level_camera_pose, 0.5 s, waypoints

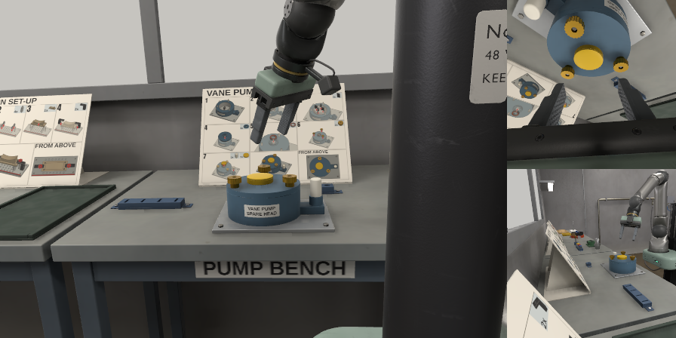R 28 88 694, -28 87 42, -72 10 -69, 64. Camera 272, -1 22 97, 100 4 0
R507522423472587542428510431064

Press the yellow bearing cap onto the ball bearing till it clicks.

done
